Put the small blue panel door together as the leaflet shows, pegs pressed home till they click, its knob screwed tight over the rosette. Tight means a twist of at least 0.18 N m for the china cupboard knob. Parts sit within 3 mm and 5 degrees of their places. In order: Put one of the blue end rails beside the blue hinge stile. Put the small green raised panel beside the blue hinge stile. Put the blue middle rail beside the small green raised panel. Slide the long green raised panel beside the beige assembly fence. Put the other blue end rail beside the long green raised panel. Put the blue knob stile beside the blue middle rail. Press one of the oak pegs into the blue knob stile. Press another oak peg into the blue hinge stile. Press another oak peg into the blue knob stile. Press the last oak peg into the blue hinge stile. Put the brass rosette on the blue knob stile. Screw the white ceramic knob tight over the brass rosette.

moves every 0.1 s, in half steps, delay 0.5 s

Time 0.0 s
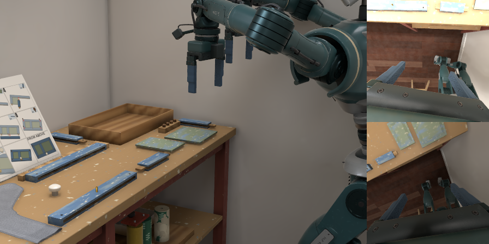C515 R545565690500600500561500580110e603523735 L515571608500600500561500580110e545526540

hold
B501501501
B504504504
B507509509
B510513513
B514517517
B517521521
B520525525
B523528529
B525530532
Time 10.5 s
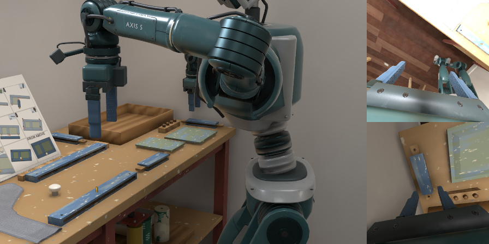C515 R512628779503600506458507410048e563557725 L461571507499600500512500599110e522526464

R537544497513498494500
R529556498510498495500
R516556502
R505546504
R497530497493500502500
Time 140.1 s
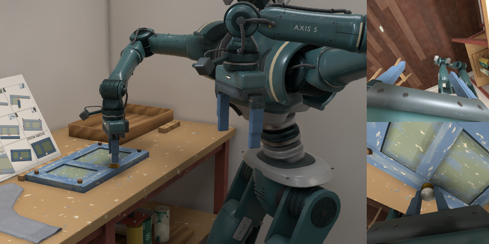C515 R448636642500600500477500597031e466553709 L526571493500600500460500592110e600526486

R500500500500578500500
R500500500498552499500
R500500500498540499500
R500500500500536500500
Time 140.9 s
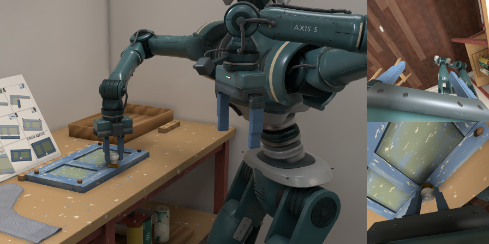C515 R448636642500600500590500543031e466555709 L526571493500600500460500592110e600527486

R500502500498606499500
R500502500498608499500
R500502500500610500500
R500502500500606500500
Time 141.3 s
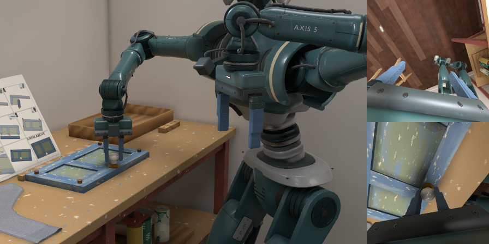C515 R448636642500600500599500513031e466555709 L526571493500600500460500592110e600527486

R500502500500580500500e498496499
R500502500500552500500
R500502500498538499500
R500502500498536499500
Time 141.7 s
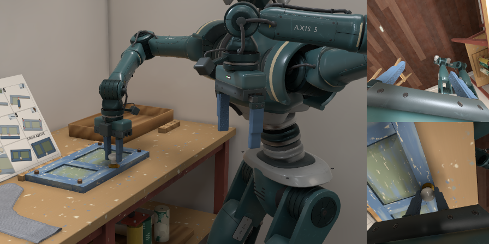C515 R447636642500600500579500439031e466556709 L526571493500600500460500592110e600526486

R500502500500536500500
R500502500500540500500
R500502500500566500500
R499502502498594499500
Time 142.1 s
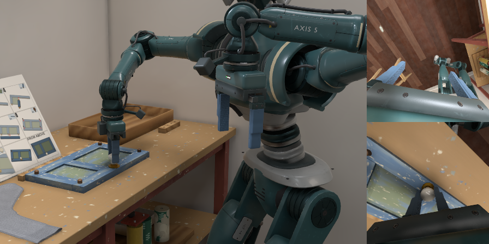C515 R447636642500600501536500407031e466556709 L526571493499600500460500592110e600527486

R499502502498606499500
R500502500500608500500e500502500
R500502500500610500500
R500502500498604499500
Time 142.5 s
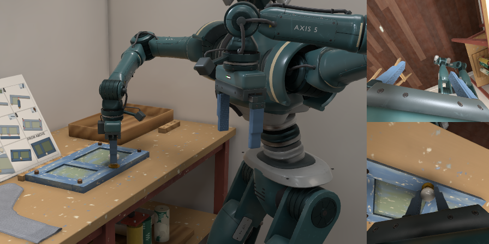C515 R447636642500600501505501400031e467556710 L526571493500600500460500592110e600527486

R500502500498580499500
R500502500500552500500
R500502500500538500500
R500502500500536500500e499492502
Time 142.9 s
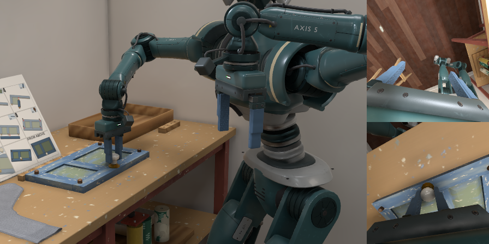C515 R447636642500600501433501426031e467557710 L526571493500600500460500592110e600527486

R500502500500536500500
R500502500500534500500
R500502500500522500500
hold
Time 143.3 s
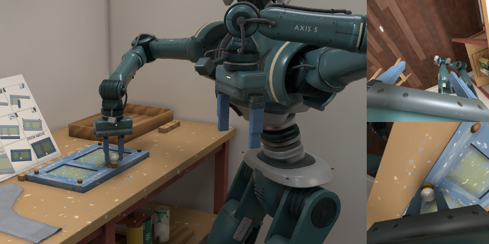C515 R448636642501600501404501471031e467558710 L526571493500600500460500592110e600527486

hold
R500502500500450500511
R500502500500400500500
R500502500500382500500
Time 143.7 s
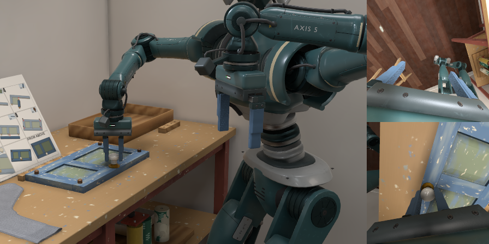C515 R448636642500600500400500496031e467558710 L526571493500600500460500592110e600526486

R500498500499382502500
R500498500499380502500e498488499
R500500500500382500500
R498500499500382500500
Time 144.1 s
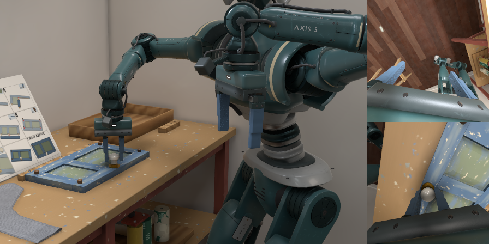C515 R448636642501600501404501473037e467558710 L526571493500600500460500592110e600527486

R500500500500382500500
R500500500500382500500
R500500500500382500500
R500500500500382500500e497492497
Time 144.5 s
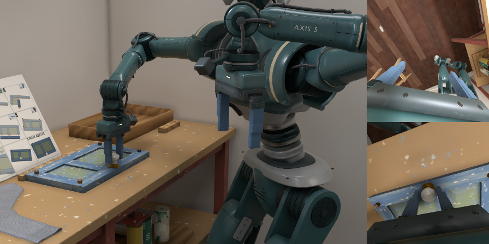C515 R448636642500600500461500408042e467557710 L526571493500600500460500592110e600527486

R500500500500382500500
R500500500500382500500
R500500500500382500500
R500500500500382500500e498494499
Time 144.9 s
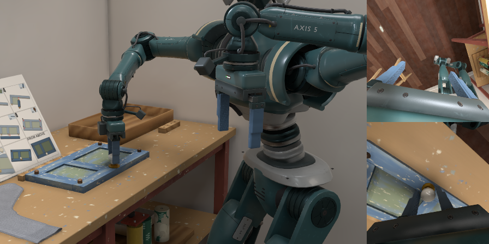C515 R448636642500600500546500411042e467556710 L526571493500600500460500592110e600527486

R500500500500382500500
R500500500500382500500
R500500500500382500500e498492499
R500500500500382500500
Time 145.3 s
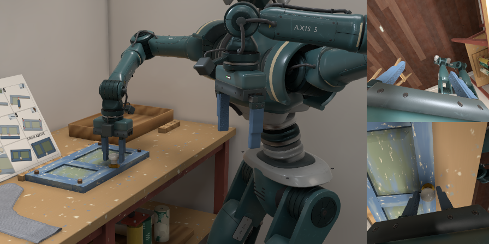C515 R448636642500600500598500480042e467555709 L526571493500600500460500592110e600526486

R500500500500382500500
R500500500500382500500
R500500500500382500500e496492499
R500500500500382500500
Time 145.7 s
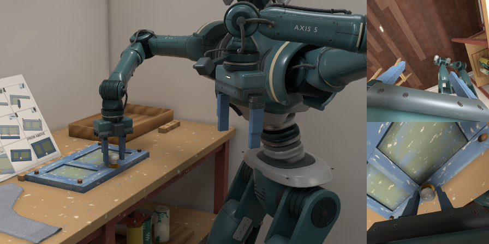C515 R448636642500600500578499563042e466555709 L526571493500600500460500592110e600527486

R500500500500382500500
R500500500500382500500
R500500500500390500500
R498500499500432500500e496494499
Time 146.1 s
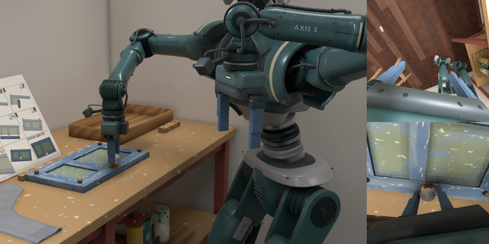C515 R448636642500600500500500600042e466554709 L526571493500600500460500592110e600526486

R498500499500476500500
hold
R502500501
R502500501500500500460
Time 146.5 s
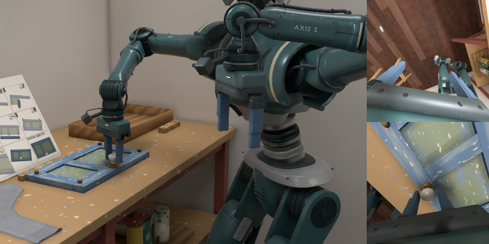C515 R448636642501600500423500564042e466553709 L526571493500600500460500592110e600527486

R500500500500500500460
R500500500500500500462
hold
hold
hold
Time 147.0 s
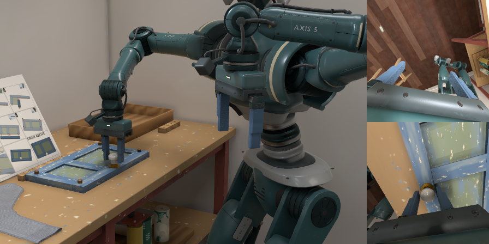C515 R448636642501600500412501547042e466552708 L526571493500600500460500592110e600527486

R500500500500546500500
R500500500500592500500
R500500500500608500500
R500500500500610500500e498500499
R500500500500610500500
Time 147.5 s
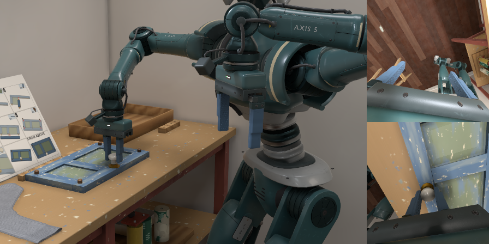C515 R448636642501600500412501547031e466552709 L526571493500600500460500592110e600527486

R501500498500604500500
R501500498500580500500
R500500500500552500500
R500500500500538500500
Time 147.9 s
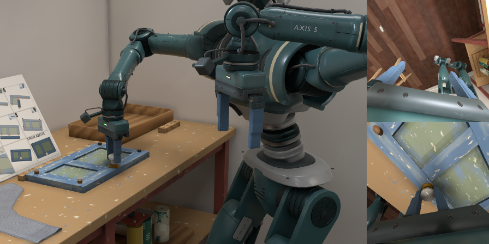C515 R448636642500600500448500585031e466553709 L526571493500600500460500592110e600527486

R500500500500536500500
R500500500500536500500
R500500500500542500500e497494497
R500500500500566500500
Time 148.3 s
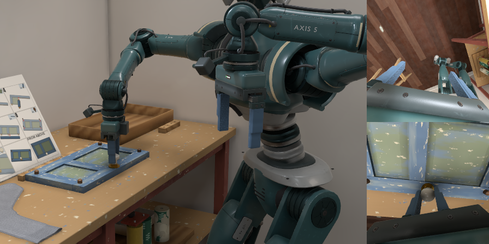C515 R448636642500600500519500598031e466554709 L526571493500600500460500592110e600527486

R501500498500594500500
R501500498498606499500
R500500500498608499500
R498500499500610500500e498498499
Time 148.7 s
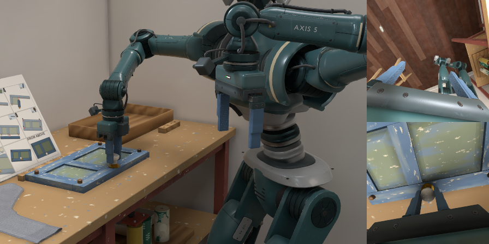C515 R448636642500600500545500589031e466554709 L526571493500600500460500592110e600527486

R498500499500606500500
R498500499500580500500
R500500500498552499500
R500500500500538500500
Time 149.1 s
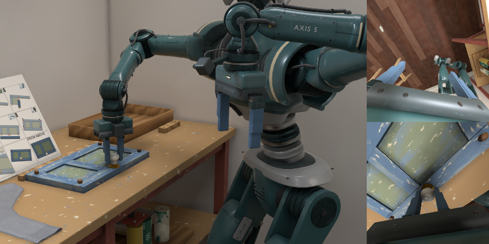C515 R448636642500600500589500545031e466555709 L526571493500600500460500592110e600527486

R500500500500536500500
R500500500500536500500
R499500502500542500500
R499500502500566500500
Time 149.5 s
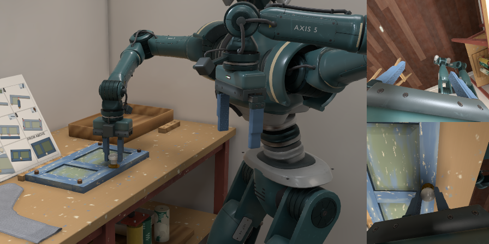C515 R447636642500600501597500474031e466555709 L526571493500600500460500592110e600527486

R497502501500592500500
R498502499500606500500e501502503
R499502502500610500500
R499502502499610502500
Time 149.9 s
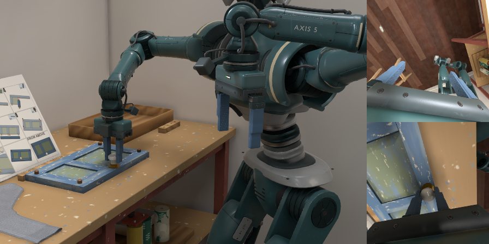C515 R447636642500600500586500448031e466556709 L526571493500600500460500592110e600527486

R499502502499604502500e502502501
R500502500500580500500
R500502500498552499500
R500502500498538499500
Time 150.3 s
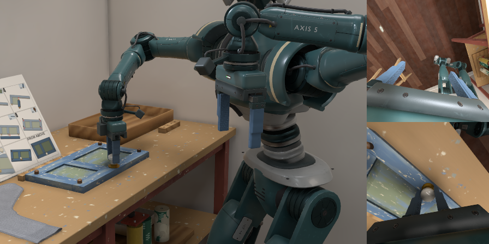C515 R447636642501600501539500408031e467557709 L526571493500600500460500592110e600527486

R500502500500536500500
R500502500499536502500
R499502502500536500500
R499502502498536499500
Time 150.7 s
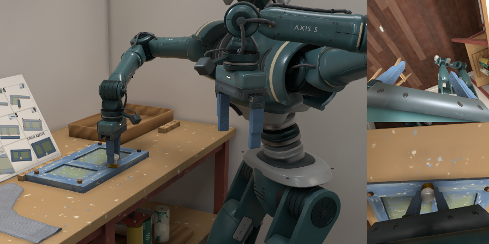C515 R447636642500600501468501405031e467557710 L526571493500600500460500592110e600526486

R499502502499536502500
R500502500499536502500
R500502500498536499500e500496500
R500502500498536499500
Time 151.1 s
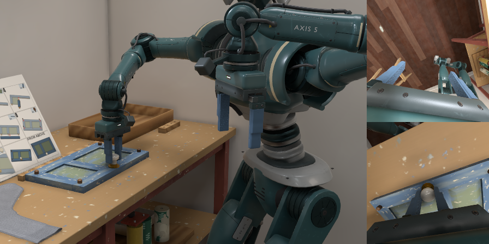C515 R447636642500600501442501418031e467558710 L526571493500600500460500592110e600527486

R500502500499540502500
R499502502499566502500
R499502502498586499500
R499502502500562500500
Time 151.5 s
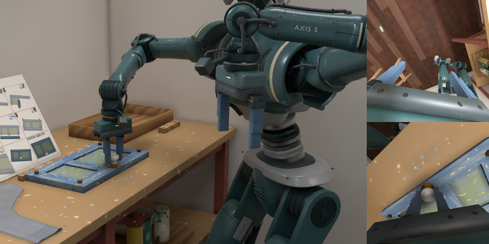C515 R447636642500600501422501437031e467558710 L526571493500600500460500592110e600527486

hold
hold
R500502500500500500500
R500502500500492500511
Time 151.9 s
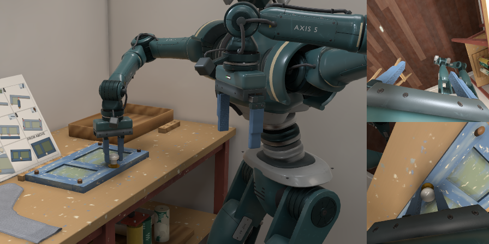C515 R447636642500600501405501469031e467558710 L526571493500600500460500592110e600526486

R500502500500450500500
R500500500499406502500e498490499
R500498500499386502500
R500498500500382500500
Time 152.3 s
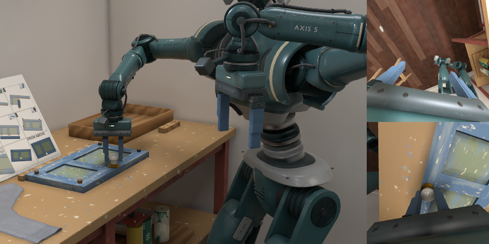C515 R447636642501600500400501496031e467559710 L526571493500600500460500592110e600526486

R500500500500382500500
R500500500500382500500
R500500500500382500500e497494497
R501500498500382500500
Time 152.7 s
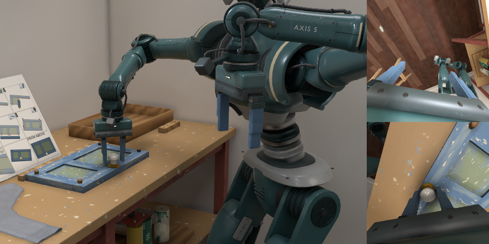C515 R447636642500600500408500462042e467558710 L526571493500600500460500592110e600527486

R499500497499384502500
R500500500500382500500e498492499
R499500502500382500500
R500500500500382500500
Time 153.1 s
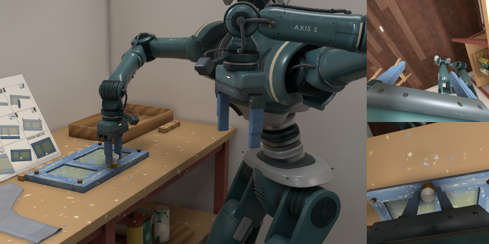C515 R447636642500600500471500404042e467557710 L526571493500600500460500592110e600527486

R500502500500384500500
R500500500500384500500e498494499
R500500500500382500500
R501500498500382500500
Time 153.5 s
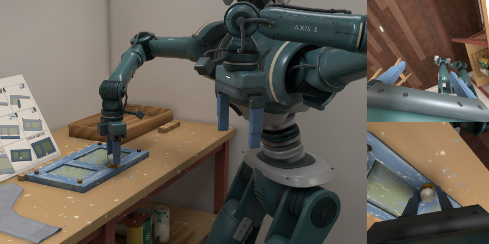C515 R447636642500600500556500417042e467556710 L526571493500600500460500592110e600526486

R500500500500382500500e498494499
R500500500500382500500
R500500500500382500500
R500500500500382500500
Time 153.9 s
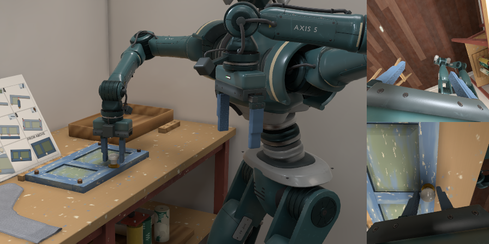C515 R447636642500600500599500489042e466555709 L526571493500600500460500592110e600527486

R500500500500382500500e498492499
R500500500500382500500
R500500500500384500500
R500500500500384500500e496492499
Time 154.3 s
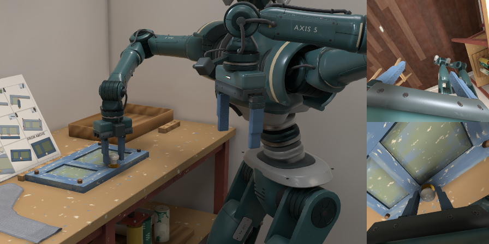C515 R447636642500600500571500570042e466554709 L526571493500600500460500592110e600527486

R500500500500382500500
R500500500500390500500
R500500500500430500500
hold
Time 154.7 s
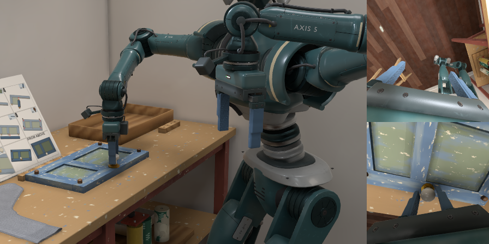C515 R447636642500600500490500600042e466553709 L526571493500600500460500592110e600526486

hold
hold
R500500500500500500460
R500500500500500500460
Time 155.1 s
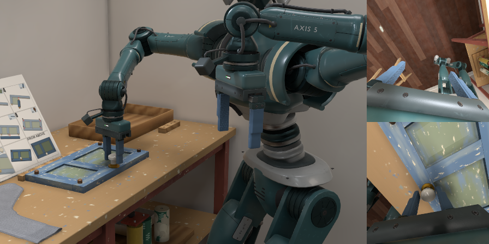C515 R447636642501600500418501558042e466552708 L526571493500600500460500592110e600527486

R500500500500500500461
hold
hold
hold
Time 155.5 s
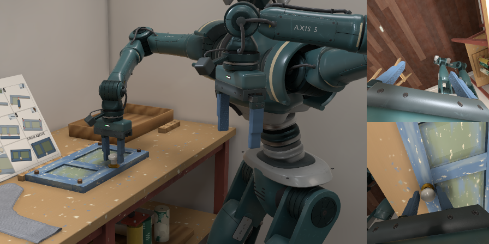C515 R447636642501600500413501549042e466552708 L526571493500600500460500592110e600527486

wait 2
R500500500500546500500
R500500500500592500500
R500500500500608500500e498500499
R500500500500608500500
R503500499500608500500
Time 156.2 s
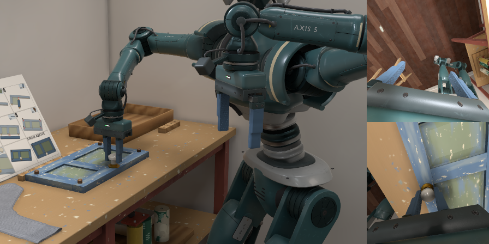C515 R447636642501600500413501549030e466552708 L526571493500600500460500592110e600527486

R500500500500610500500
R500500500501610498500
R500500500501610498500e498498499
R500500500500610500500
